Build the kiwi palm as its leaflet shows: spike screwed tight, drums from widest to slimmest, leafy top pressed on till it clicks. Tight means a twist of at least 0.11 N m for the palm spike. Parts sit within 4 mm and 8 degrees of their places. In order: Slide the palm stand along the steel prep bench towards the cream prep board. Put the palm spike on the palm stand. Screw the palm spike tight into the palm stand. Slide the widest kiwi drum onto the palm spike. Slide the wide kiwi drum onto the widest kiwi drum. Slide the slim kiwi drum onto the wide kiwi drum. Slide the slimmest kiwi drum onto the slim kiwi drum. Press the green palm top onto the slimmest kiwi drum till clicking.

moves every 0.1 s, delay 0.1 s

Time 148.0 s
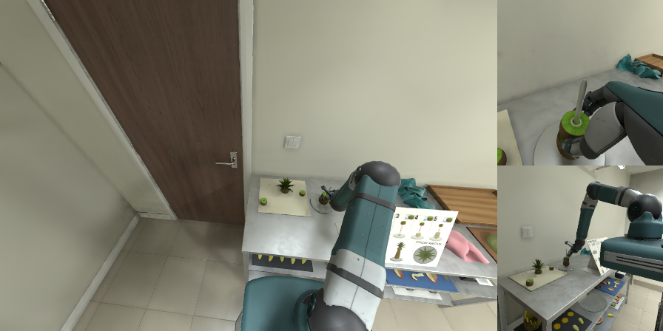C544 R616707400477585548590500543041t515517624i524573625m506573625e585585328

hold
hold
R500500500t501509499i499496499m500496499
Rt500503500i500499500m500499500
Rt500499500i500501500m500501500
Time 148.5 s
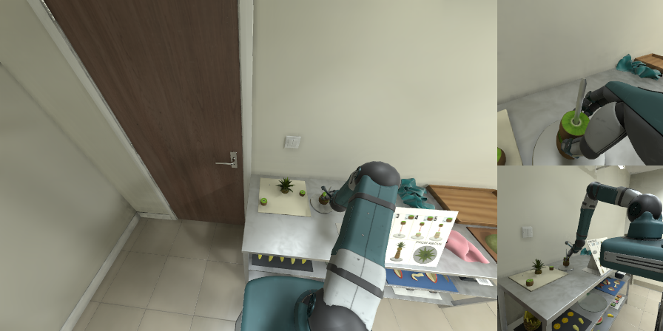C544 R616707400477585548590500543041t515517624i524573625m506573625e585585328

Rt500497500i500503500m500503500
Rt500495500i500505500m500505500
Rt500491500i500511500m500511500
Rt500495500i500509500m500508500
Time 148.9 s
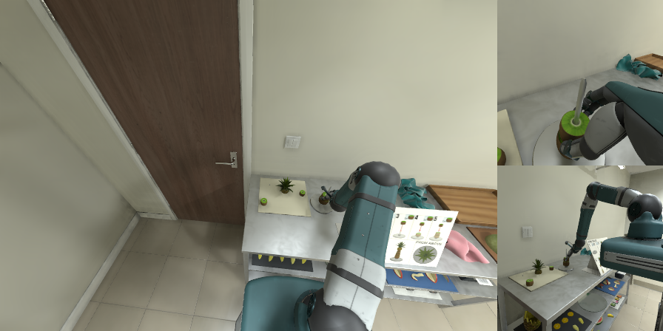C544 R616707400477585548590500543048t515513625i524576625m506577626e585585328

Ri500505500
hold
hold
R502490495500501500500
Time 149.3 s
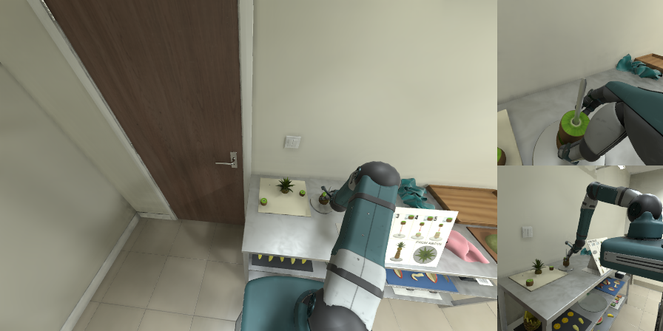C544 R616707400477585548590500543062t515508625i524585625m506585626e585585328

R503480489500502500500
R498472481
R488473475
R473487474500498500500
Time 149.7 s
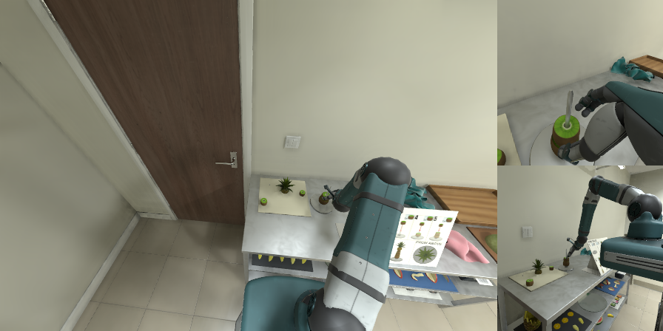C544 R617701396478585548591500542062t515508624i524585625m506585626e584578324

R460503477500496500500
R453512481499494500500
R450512486499492500500
R447509491500491500500
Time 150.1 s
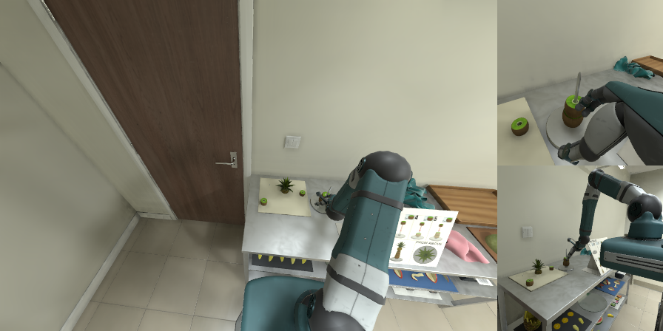C544 R600700385475585547588500547062t515508625i524585625m506585626e580572323

R446505497500490501500
R446499504500489501500
R446495509500488500500
R446493511500488500500
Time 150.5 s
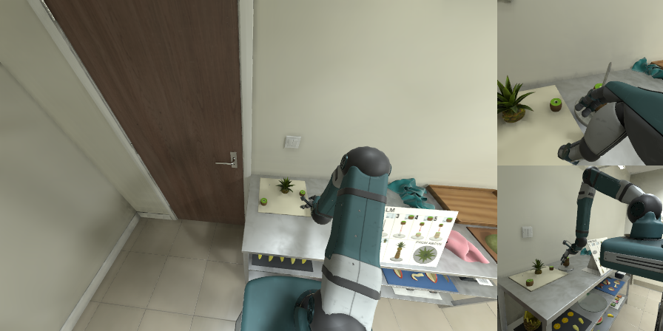C544 R579701384469585543580500560062t515508625i524585625m506585626e571572327

R446492513500488501500
R446492513500488501500
R446491513500488500500
R447491513500488500500
